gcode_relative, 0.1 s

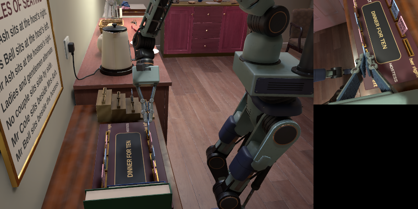R 448 167 6, -8 55 -83, 99 14 0, 2. Base. Camera 400 979 483, 2 -89 -46, -100 -3 1

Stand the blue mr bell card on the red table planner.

G91 G1 X-0.1 Y0.1 Z-3.6 A0.0 B0.0 C0.0 S0.0
